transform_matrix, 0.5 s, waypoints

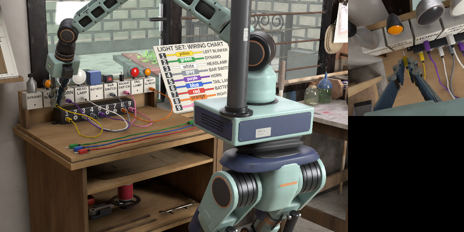R 566 453 117, 42 8 -90, 17 -99 -1, 12. Camera -1146 883 530, 85 -45 -26, -46 -89 1
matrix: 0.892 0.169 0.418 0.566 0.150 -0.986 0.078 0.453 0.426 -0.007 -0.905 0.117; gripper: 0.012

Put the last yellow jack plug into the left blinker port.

matrix: 0.891 0.178 0.418 0.585 0.158 -0.984 0.082 0.454 0.426 -0.007 -0.905 0.118; gripper: 0.000
